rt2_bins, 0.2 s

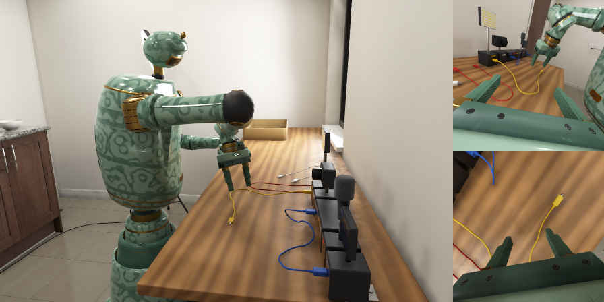R 386 -146 85, 20 -28 -94, -81 -58 1, 68. L 380 155 116, 22 -97 -7, -98 -22 0, 110. Base. Camera 363 -1189 468, -2 97 -24, 100 1 -3

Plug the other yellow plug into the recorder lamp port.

0 115 120 125 126 127 99 98 128 128 128 128 128 128 0 128 128 128
